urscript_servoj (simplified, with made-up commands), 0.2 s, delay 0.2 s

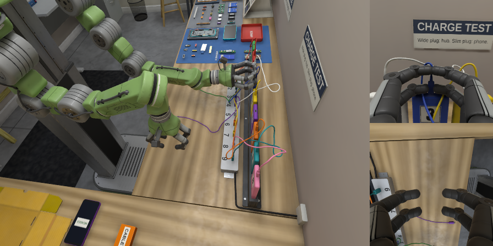R joints 6 -9 88 37 111 158 -75, 514 -247 157, 0 0 -100, -100 0 0, 36, tips 18 -26 130, 18 26 130, -18 26 130, -18 -26 130. L joints -14 27 -5 71 70 17 10, 794 82 188, 99 1 13, 1 -100 0, 0, tips 18 6 131, 18 -5 131, -18 -12 130, -18 11 130. Torso joints 679. Base. Camera 712 -602 756, -22 58 -78, 97 18 -14
right: servoj([0.1118, -0.1512, 1.5396, 0.6488, 1.9420, 2.7581, -1.3114])
right: rq_move(182)
right: set_thumb([0.018, -0.026, 0.130])
right: set_index([0.018, 0.026, 0.130])
right: set_middle([-0.018, 0.026, 0.130])
right: set_ring([-0.018, -0.026, 0.130])
left: servoj([-0.2449, 0.4677, -0.0803, 1.2441, 1.2174, 0.3008, 0.1762])
left: rq_move(255)
left: set_thumb([0.018, 0.006, 0.131])
left: set_index([0.018, -0.005, 0.131])
left: set_middle([-0.018, -0.012, 0.130])
left: set_ring([-0.018, 0.011, 0.130])
set_torso([0.679])
set_base([0.000, 0.000, 0.0000])

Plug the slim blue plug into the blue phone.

right: servoj([0.1106, -0.1335, 1.5266, 0.6405, 1.9433, 2.7562, -1.3087])
right: rq_move(181)
right: set_thumb([0.018, -0.026, 0.131])
right: set_middle([-0.018, 0.026, 0.131])
right: set_ring([-0.018, -0.026, 0.131])
left: servoj([-0.2438, 0.4916, -0.1174, 1.2135, 1.0969, 0.3124, 0.2964])
left: set_thumb([0.018, -0.017, 0.111])
left: set_index([0.018, 0.027, 0.099])
left: set_middle([-0.018, 0.019, 0.103])
left: set_ring([-0.018, -0.019, 0.103])
set_base([0.000, 0.000, 0.0005])
